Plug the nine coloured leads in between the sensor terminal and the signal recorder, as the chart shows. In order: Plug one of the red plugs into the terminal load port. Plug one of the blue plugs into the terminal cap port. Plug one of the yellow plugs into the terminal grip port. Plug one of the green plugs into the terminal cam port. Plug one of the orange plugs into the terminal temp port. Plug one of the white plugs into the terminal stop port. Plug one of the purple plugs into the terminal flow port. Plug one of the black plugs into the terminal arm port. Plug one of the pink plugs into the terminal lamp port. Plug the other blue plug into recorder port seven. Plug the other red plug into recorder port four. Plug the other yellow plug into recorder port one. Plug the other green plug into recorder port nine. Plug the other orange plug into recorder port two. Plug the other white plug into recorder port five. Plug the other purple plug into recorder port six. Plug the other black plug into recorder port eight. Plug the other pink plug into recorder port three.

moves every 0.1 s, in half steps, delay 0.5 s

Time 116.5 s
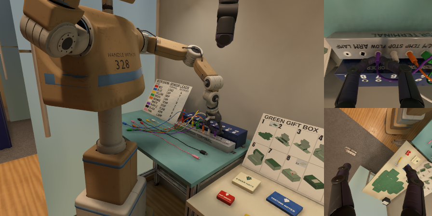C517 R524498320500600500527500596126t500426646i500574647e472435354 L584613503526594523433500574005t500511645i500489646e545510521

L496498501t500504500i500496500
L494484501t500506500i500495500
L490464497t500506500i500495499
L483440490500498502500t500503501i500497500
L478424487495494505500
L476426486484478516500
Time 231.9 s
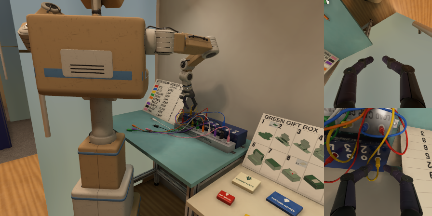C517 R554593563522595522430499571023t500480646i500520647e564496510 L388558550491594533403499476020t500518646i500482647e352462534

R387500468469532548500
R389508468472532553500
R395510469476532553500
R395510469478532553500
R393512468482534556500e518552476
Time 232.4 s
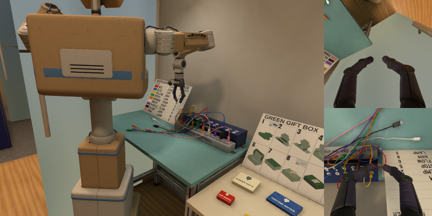C517 R528582555496600498446500584021t500481646i500519647e559491516 L388558550491594533403499476020t500518646i500482647e352462534

R395514469486532557500
R394522465490532557500
R402542468494532558500
R411566471496534556500
R421588472499532552500
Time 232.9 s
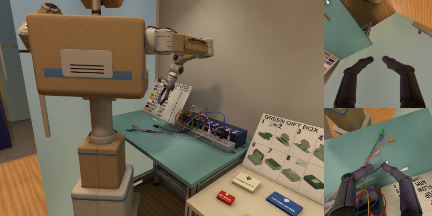C517 R495585546444582486477500597021t500481646i500519647e561502514 L388558550491594533403499476020t500518646i500482647e352462534

R433596476502528545500
R443592478504520531500
R452578481504512517500
R464558485
R473540490
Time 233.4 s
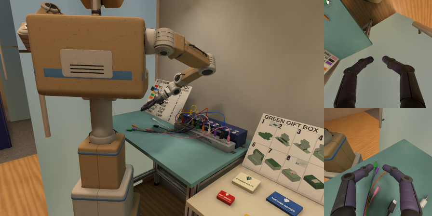C517 R473598540413549500501501600021t500481646i500519647e560526504 L388558550491594533403499476020t500518646i500482647e352462534

R485522494
hold
hold
hold
hold
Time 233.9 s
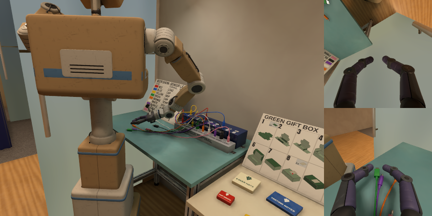C517 R461617536407535509510501600021t500481646i500519647e548544500 L388558550491594533403499476020t500518646i500482647e352462534

hold
R500498498
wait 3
R490510501t500498500i500502500
R480522501
R474530500502500500500i500502500
R474534500
R480534501
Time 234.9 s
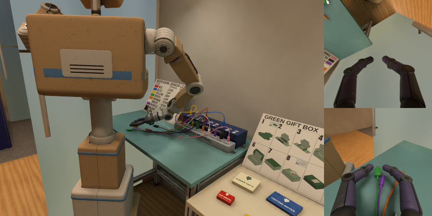C517 R461618536407536509510501599021t500481646i500519647e547545500 L388558550491594533403499476020t500518646i500482647e352462534

R488526500500502498500
R494518499
R498508498
R500504498
hold
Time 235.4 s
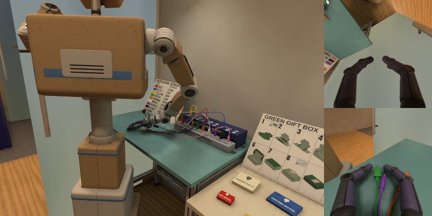C517 R456625537407535509510500599025t500479646i500521647e538551501 L388558550491594533403499476020t500518646i500482647e352462534

Rt500499500
hold
Rt500505500i500495500
R500502498
R500500498
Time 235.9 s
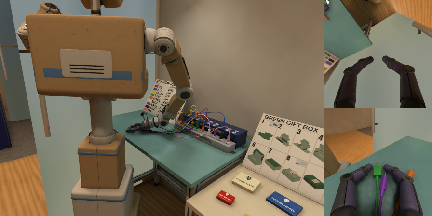C517 R455628537407535510511500599025t500479646i500521646e535553501 L388558550491594533403499476020t500518646i500482647e352462534

Rt500507499i500495500
R500498500t500507499i500495500
R496498499i500495500
R490498501t500503498i500496498
R482498499t500506498i500490496
R476498499t500509496i500486493
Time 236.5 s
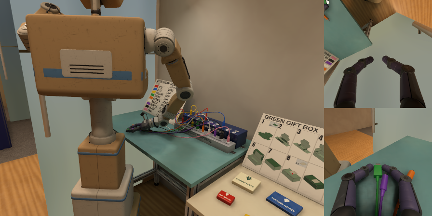C517 R455628537407535510511501599016t500483647i500516647e535552501 L388558550491594533403499476020t500518646i500482647e352462534

R476498501t500507497i500489495
R480498501t500504498i500493497
R486496500t500503499i500495498
R494496497
hold
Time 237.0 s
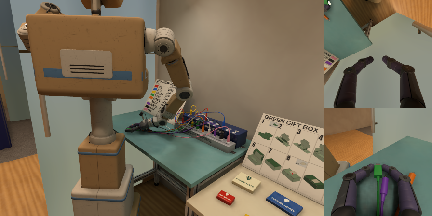C517 R451628538407536510511500599013t500485646i500514646e534553501 L388558550491594533403499476020t500518646i500482647e352462534

R500498498
hold
hold
R500498498t500503499i500496499
R503498496t500501500i500499500
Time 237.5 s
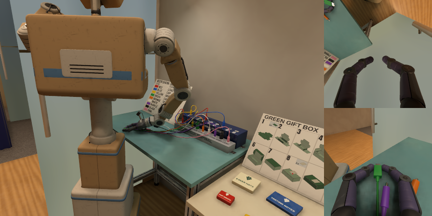C517 R449628538407536510511500599014t500484646i500515646e533553502 L388558550491594533403499476020t500518646i500482647e352462534

R508498497502500502500t500499500i500501500
R513498496501500504500t500497500i500503500
R515498496501500506500t500495500i500504500
R517498496501500506500t500496500
R519498497501500506500
R517500496501500506500
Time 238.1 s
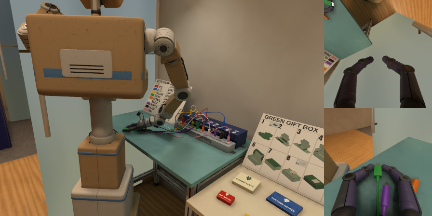C517 R450628538407535510511500599016t500483646i500516647e533554501 L388558550491594533403499476020t500518646i500482647e352462534

R508502497
R502504498
R500504498
hold
hold
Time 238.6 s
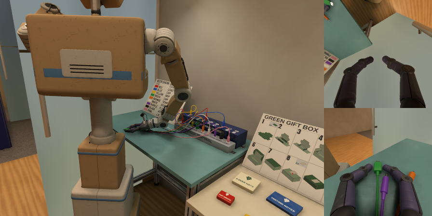C517 R454628537405530510511500599024t500478646i500519647e532554500 L388558550491594533403499476020t500518646i500482647e352462534

Rt500505500i500495500
hold
R500504498i500495500
Rt500506500i500494500
Rt500507499i500494500
Rt500507499i500494500
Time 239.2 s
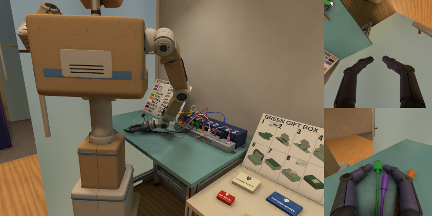C517 R454628537405528510511500599023t500479646i500519647e531555500 L388558550491594533403499476020t500518646i500482647e352462534

R500496502t500508497i500491497
R498482502t500520491i500475487
R502462500502500500500t500530484i500461474
R509442495t500526487i500465478e554466504
R530430488500498498500t500520491i500472484e574448505
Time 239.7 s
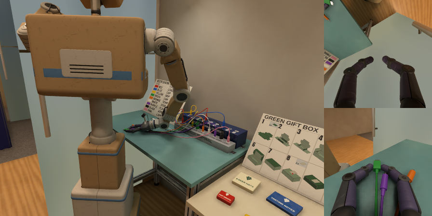C517 R454628537405528510510500599015t500481647i500513648e531555500 L388558550491594533403499476020t500518646i500482647e352462534

R559424484499494492500t500516493i500476487
R584424480499488480500t500519491i500472484
R598424476499478467500t500523489i500468480
R598428476500470460500t500525487i500464477
R598428476501464454500t500528485i500461473
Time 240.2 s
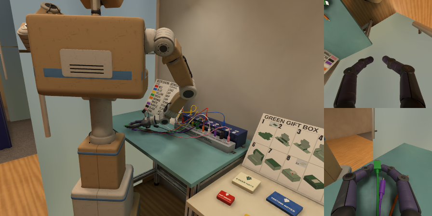C517 R457618537405530510511500599011t500484646i500512647e544547500 L388558550491594533403499476020t500518646i500482647e352462534

R598428476505460448500t500531482i500458469
R594432475507456449500
R592432477511454451500t500530483
R588438478513452453500
R590444477516450456500
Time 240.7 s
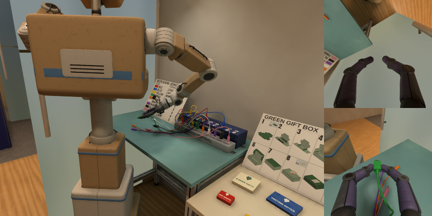C517 R483599531419558493491499600011t500484646i500512647e565520500 L388558550491594533403499476020t500518646i500482647e352462534

R588454476520450460500e504448503
R588466476524448463500e505456493
R593476475525446465500e511462479
R595484473525444469500e517468466
R597490472526444473500e522488443
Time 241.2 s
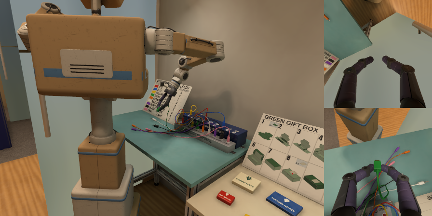C517 R509584524457588478452498588011t500485646i500512646e570500500 L388558550491594533403499476020t500518646i500482647e352462534

R599492472529442480500e527508411
R597494472529442484500
R601494470528440486500
R603496470528442490500
R610496467527440494500e485522350
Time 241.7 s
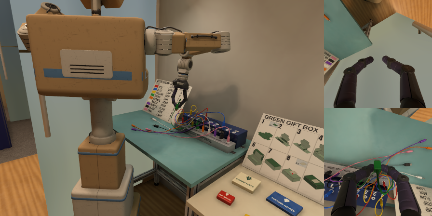C517 R535579518491599490416498554011t500485646i500512646e575492489 L388558550491594533403499476020t500518646i500482647e352462534

R618496466527440498500e473494367
R626492466523444497500e473484407
R630492468520450499500
R628500468514464500500
R624508469
